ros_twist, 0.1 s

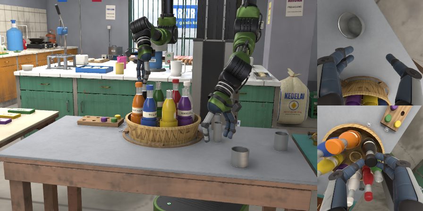R 424 -128 992, -2 -5 -100, -63 -77 5, 23, tips 0 -20 144, 12 20 147, -12 20 147. L 598 290 858, 0 0 -100, 89 -45 0, 76, tips 0 47 146, 12 -46 147, -12 -46 147. Base. Camera 1627 663 1210, -84 -50 -23, -51 86 1

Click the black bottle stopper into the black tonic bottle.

right_twist: {linear: {x: 0.000, y: 0.002, z: 0.063}, angular: {x: 0.11, y: -0.06, z: -0.10}}
right_gripper: {position: 0.028}
right_thumb: {thumb_x: 0.000, thumb_y: -0.015, thumb_z: 0.002}
right_index: {index_x: 0.000, index_y: 0.016, index_z: 0.002}
right_middle: {middle_x: 0.000, middle_y: 0.016, middle_z: 0.002}
left_twist: {linear: {x: 0.000, y: 0.000, z: 0.000}, angular: {x: 0.00, y: 0.00, z: 0.00}}
left_gripper: {position: 0.076}
left_thumb: {thumb_x: 0.000, thumb_y: 0.000, thumb_z: 0.000}
left_index: {index_x: 0.000, index_y: 0.000, index_z: 0.000}
left_middle: {middle_x: 0.000, middle_y: 0.000, middle_z: 0.000}
cmd_vel: {linear: {x: 0.000, y: 0.000}, angular: {z: 0.00}}
